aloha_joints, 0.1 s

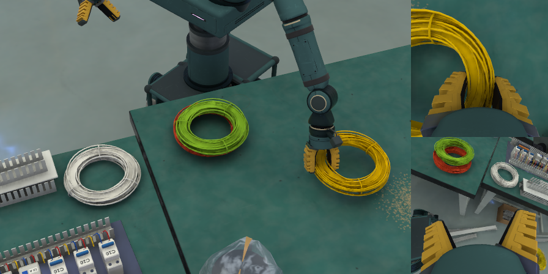R joints -12 30 -11 129 91 29 0, 491 -31 219, 31 69 -66, 93 -8 35, 87. L joints 44 49 -30 78 56 20 124, 397 753 60, 30 32 -90, 77 -64 3, 40. Torso joints 130. Camera 1498 1326 1443, -51 -47 -72, -67 74 -1
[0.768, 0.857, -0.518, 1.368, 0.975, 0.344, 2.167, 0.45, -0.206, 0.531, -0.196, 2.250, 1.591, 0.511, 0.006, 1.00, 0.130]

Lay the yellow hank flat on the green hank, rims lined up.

[0.642, 0.718, -0.559, 1.547, 0.936, 0.289, 2.158, 0.34, -0.204, 0.530, -0.197, 2.252, 1.592, 0.513, 0.002, 1.00, 0.131]
